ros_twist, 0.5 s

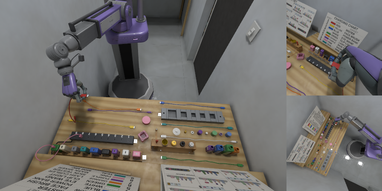R 734 -169 316, 3 31 -95, 100 -7 0, 0, tips 18 34 104, 18 61 104, 7 33 70, -8 29 64, -17 31 56. Base. Camera 1134 92 891, -55 4 -83, 9 100 -2

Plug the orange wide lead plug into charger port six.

twist: {linear: {x: -0.022, y: -0.130, z: 0.111}, angular: {x: 0.01, y: 0.00, z: -0.15}}
gripper: {position: 0.000}
thumb: {thumb_x: 0.000, thumb_y: -0.004, thumb_z: 0.002}
index: {index_x: -0.001, index_y: 0.007, index_z: 0.004}
middle: {middle_x: 0.000, middle_y: 0.000, middle_z: 0.000}
ring: {ring_x: 0.000, ring_y: 0.000, ring_z: 0.000}
little: {little_x: 0.000, little_y: 0.000, little_z: 0.000}
cmd_vel: {linear: {x: 0.000, y: 0.000}, angular: {z: 0.000}}
